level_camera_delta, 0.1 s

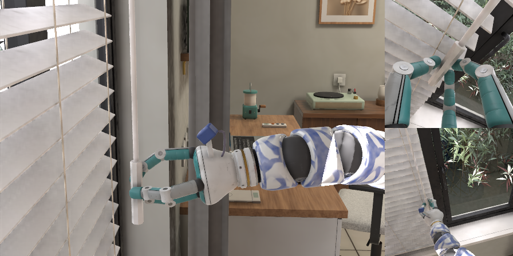R -81 287 764, -98 17 -4, -4 0 100, 16, tips 0 -23 147, 10 7 146, -11 7 146. Camera 1503, 0 25 97, 100 0 0

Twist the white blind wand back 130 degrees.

R500500500500500500484t500514494i487490491m513491492
